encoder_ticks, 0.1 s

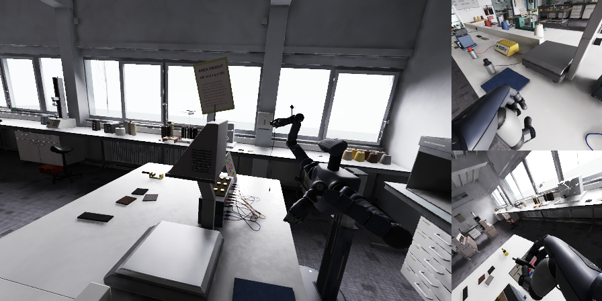R joints 146 59 -72 103 -108 113 -59, 415 -345 608, 84 30 -45, 32 -95 -2, 1, tips 19 34 107, 19 57 108, 6 44 64, -10 43 56, -22 42 51. L joints 124 88 -101 130 -108 84 -78, 459 362 222, 30 -37 -88, -64 -76 10, 7, tips 18 -31 106, 18 -63 108, 7 -44 74, -10 -40 66, -22 -39 59. Torso joints 718. Base. Camera 804 1182 761, -2 -97 -25, -100 1 7
3715,2724,1232,3225,816,3334,1377,1,19,34,107,19,57,108,6,44,64,-10,43,56,-22,42,51,3456,3050,904,3528,822,3008,1159,7,18,-31,106,18,-63,108,7,-44,74,-10,-40,66,-22,-39,59,718,0,0,2048

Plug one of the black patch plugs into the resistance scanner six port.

3712,2726,1213,3253,811,3335,1395,0,20,39,105,19,53,106,6,44,64,-10,43,56,-21,42,52,3456,3050,903,3528,821,3007,1159,7,17,-31,106,18,-63,108,7,-43,74,-10,-40,66,-22,-39,59,718,0,0,2048
